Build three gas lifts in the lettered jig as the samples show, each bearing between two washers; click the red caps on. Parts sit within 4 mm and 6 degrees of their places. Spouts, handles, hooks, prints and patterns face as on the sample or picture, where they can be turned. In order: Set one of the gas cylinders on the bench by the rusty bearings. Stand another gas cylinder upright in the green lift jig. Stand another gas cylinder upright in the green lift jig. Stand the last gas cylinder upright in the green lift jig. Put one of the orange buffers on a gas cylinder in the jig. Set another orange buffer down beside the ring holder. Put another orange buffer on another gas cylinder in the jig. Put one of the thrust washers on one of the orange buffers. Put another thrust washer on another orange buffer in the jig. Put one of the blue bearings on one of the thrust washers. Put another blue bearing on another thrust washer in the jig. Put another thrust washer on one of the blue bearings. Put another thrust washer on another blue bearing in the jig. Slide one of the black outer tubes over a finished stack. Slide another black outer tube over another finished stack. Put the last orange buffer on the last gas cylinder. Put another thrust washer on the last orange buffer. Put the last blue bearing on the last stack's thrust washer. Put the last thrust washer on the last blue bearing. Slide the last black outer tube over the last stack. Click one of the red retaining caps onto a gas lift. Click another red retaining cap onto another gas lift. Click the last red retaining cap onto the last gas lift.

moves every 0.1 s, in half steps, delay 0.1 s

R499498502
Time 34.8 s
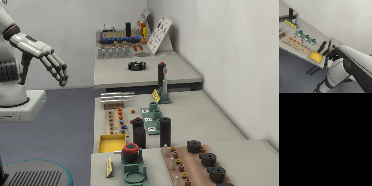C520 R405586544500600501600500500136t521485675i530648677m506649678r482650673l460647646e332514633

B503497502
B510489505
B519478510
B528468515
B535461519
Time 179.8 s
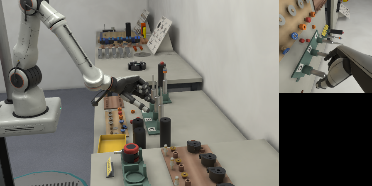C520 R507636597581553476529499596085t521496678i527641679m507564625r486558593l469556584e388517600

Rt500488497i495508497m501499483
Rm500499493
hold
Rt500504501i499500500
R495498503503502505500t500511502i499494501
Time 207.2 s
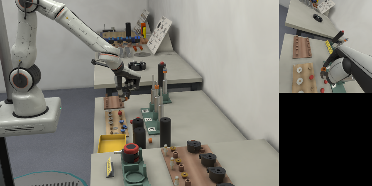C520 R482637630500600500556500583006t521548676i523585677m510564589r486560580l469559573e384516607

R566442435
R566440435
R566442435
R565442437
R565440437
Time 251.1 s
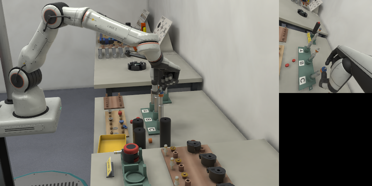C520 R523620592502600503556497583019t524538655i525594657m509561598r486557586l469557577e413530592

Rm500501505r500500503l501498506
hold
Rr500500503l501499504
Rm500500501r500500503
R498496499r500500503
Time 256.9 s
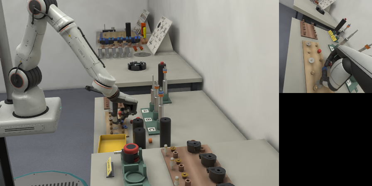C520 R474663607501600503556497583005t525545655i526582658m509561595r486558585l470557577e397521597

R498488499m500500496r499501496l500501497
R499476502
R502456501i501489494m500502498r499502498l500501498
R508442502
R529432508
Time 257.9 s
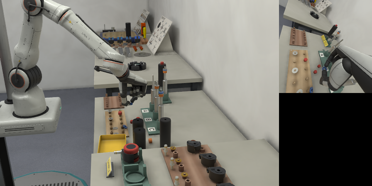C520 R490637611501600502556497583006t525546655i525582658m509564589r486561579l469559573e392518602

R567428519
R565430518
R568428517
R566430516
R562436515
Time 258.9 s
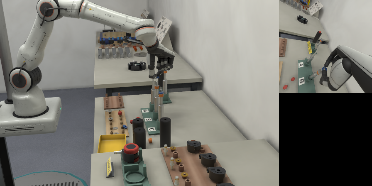C520 R520611619501600503556497583006t525546655i525582658m509564589r486561579l469559572e406524602

hold
hold
hold
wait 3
R496500501
R496504501
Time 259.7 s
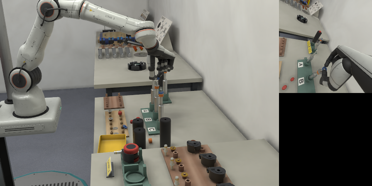C520 R520612619502600503556496583006t525546655i525582658m509564589r486561579l469559572e405524602

R496508501
R496510501
R498508501
R498504499
R498502499
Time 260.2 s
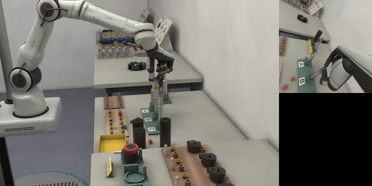C520 R519614619502600503556496583006t525546655i525582658m509564589r486561579l469559572e405524602

R498502499
R498502499
R498502499
R498502499
R498506499
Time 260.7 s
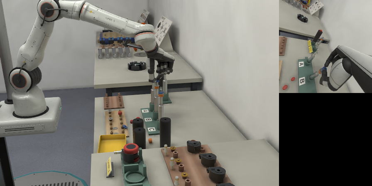C520 R519615619502600503556496583006t525546655i525582658m509564589r486561579l469559572e406524602

R498508499
R498508499
R498508499
R498508499
R498508499
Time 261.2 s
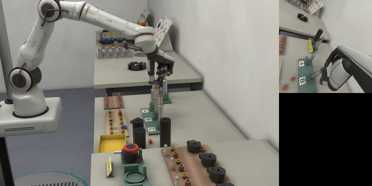C520 R519618619502600503556497583006t525546655i525582658m509564589r486561579l469559572e406525602

R498508499
R498506499
R498502499
hold
Rt499510495
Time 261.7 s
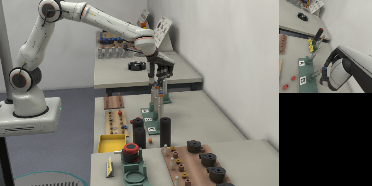C520 R519620619502600503556496583006t525546655i525582658m509564589r486561579l469559572e407525602

hold
Rt499506497i501493497
Rt501501500i500499500
R498496499t501499500i500501500
Rt501498500i500502500
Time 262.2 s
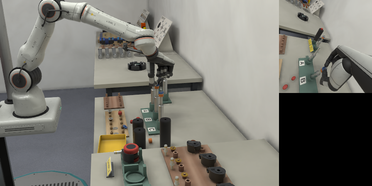C520 R519620619502600503556497583006t524545655i525582658m509564589r486561579l469559572e407525602

R498494499t501497500i500503500
R498492499t500497500i499503500
R498484499t500493500i499509499m500498507r500498506l500499502
R498466499t499493500i499511499m500499508r500498505l501497508
R491452504t499496500m500500508r500497510l500498505
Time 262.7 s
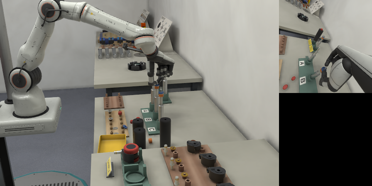C520 R519617619502600503556496583015t525540655i525589657m509562593r486560582l469558574e406524602

R471456508t499500500m500500509r500499506l500499503
R448478515i500501500r500500505l501498504
R428514519m499499506r500500503
R416544524r500500503l501499504
R412556525
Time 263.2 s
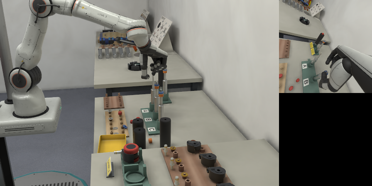C520 R507614623502600503556496583020t524538655i524596657m509562604r486558591l470554582e392518605

R412554525r500499502l500501502
R412554525
R409554527
R409554527
R412554525
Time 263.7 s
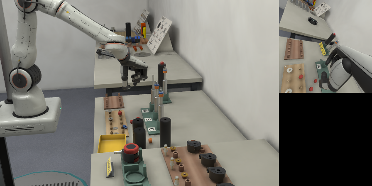C520 R483629630502600503556496583019t524538655i524596657m508562605r486557594l470555584e377514608

R412554525
R414554524
R419554521
R437552518
R466544509
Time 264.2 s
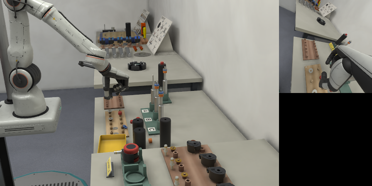C520 R460644637502600503556497583019t524538655i524596657m508562605r486557594l470555584e367513609

R489532503
R498516499
hold
hold
hold
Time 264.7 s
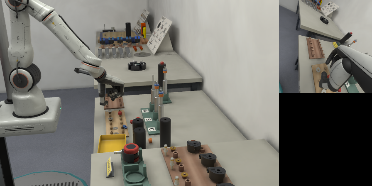C520 R457650638502600503556497583019t524538655i524596657m508562605r486557594l470555584e370513609

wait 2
R498512506
R497528512
R494546513
R497554512
R498548508
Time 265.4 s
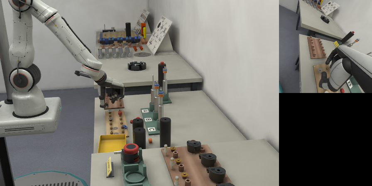C520 R457658640501600502556497583019t524538655i524596657m508562605r486557594l470555584e379515609

R498534501
R498516499
hold
hold
Rt501503500i500497500
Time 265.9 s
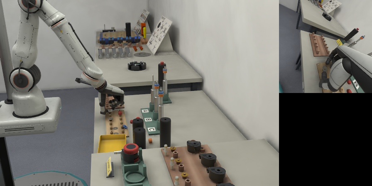C520 R457664641501600503556497583019t524538655i524596657m508562605r486557594l470555584e384516609

Rt500505500i500494500
hold
Rt500503499i500494499
Ri501494499
Rt501501500i501494500
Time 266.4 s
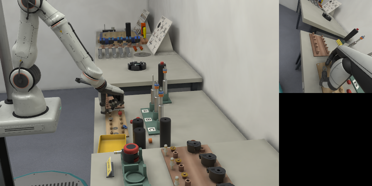C520 R457664641502600503556497583011t524543655i525590657m508561605r486557594l470555584e384516609

Rt501502500i501495500
Rt500503500i500495500
Rt500504500i500494500
Rt500504500
Rt500501499i500498498
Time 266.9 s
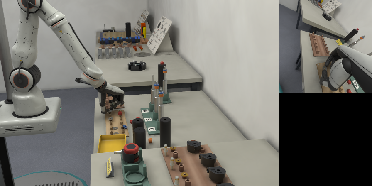C520 R457664641502600503556497583005t524546655i525583658m508561605r486557594l470555584e384516609

Rt500502498i500498497m500501497r500501497l501501497
Rt500501499m500500495r500500496l501501496
Rt500503499i501496499r500500496
Rm500500495r500500496l500500497
Rr500501496l500501497
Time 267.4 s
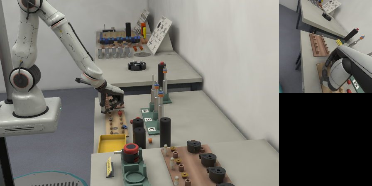C520 R457664641502600503556497583005t524546654i526583657m509561600r486557590l470556580e384516609

hold
Rm500500499r499501498
R498488499
R501474498
R503454497
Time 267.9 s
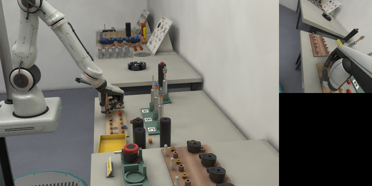C520 R457662641502600503556497583005t524546655i526582657m509562597r486558586l470557578e381515609

R514438494
R539430486
R564430479
R576434474
R578436472
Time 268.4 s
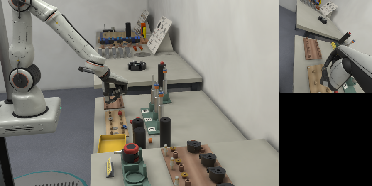C520 R467645637502600503556496583005t524546655i526582657m509562597r486558586l469557578e375514608

R578436472t501503499
R578434472m500500499r500501499
R577434472m500501498l500500499
R577434472r500501498
R578436474
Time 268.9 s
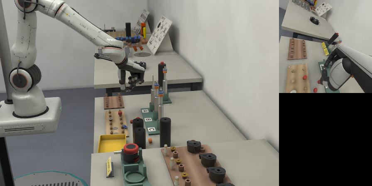C520 R488628630501600503556497583005t525546655i526582657m509563595r486559585l469558577e384516607

R578438474
R580442473
R581446471
R581456471
R574468473
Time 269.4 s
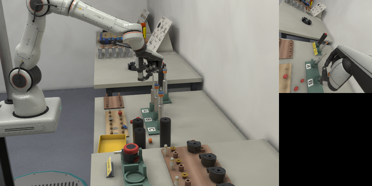C520 R510612622501600503556497583005t525546655i526582657m509563595r486559584l469557577e399521604

R546498484
R521518493
R502518499
hold
hold
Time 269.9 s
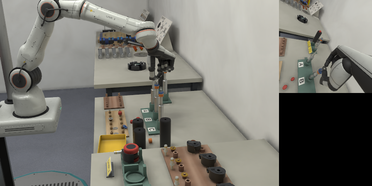C520 R519613619501600503556497583005t525546655i526582657m509563595r486559584l469558577e406524602

hold
hold
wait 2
R498500499
R498502499
R498506499
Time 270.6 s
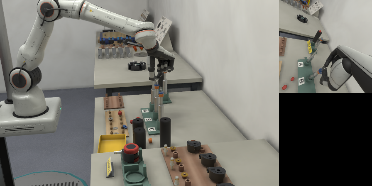C520 R519613619502600503556496583005t525546655i526582657m509563595r486559584l469558577e405524602

R498506499
R498506501
R498506501
R498504499
R498502499
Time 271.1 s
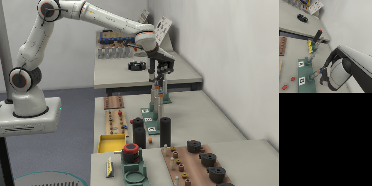C520 R519615619502600503556497583005t525546655i526582657m509563595r486559584l469558577e406525602

R498502499
R498502499
hold
R498500499
R498504499
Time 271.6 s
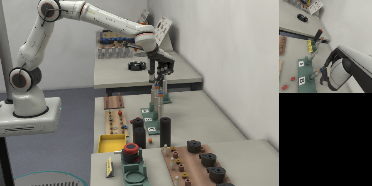C520 R519616619502600503556496583005t525546655i526582657m509563595r486559584l469558577e406525602

R498506499
R498508499
R498508499
R498508499
R498506499
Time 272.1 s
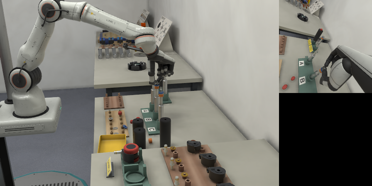C520 R519619619502600503556497583005t525546655i526582657m509563595r486559584l469558577e407525602

R498504499
R498502499
hold
hold
hold
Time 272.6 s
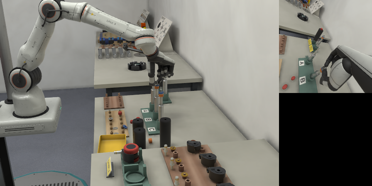C520 R519619619502600503556497583005t525546655i526582657m509563595r486559584l469558577e407525602

R498496499t501502499i500498499
Rt500501500i500499500
R498496499t500499500i500501500
R498496499t500498500i500502500
R498492499t500497500i500503500
